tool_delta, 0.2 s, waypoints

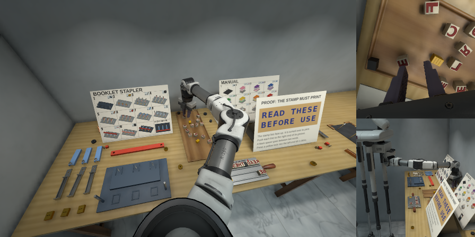R 56 563 634, 0 100 -1, 73 -1 -68, 28. Base. Camera 1421, 0 69 73, 100 0 0

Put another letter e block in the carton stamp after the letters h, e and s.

R507482504500501496500 B500500500
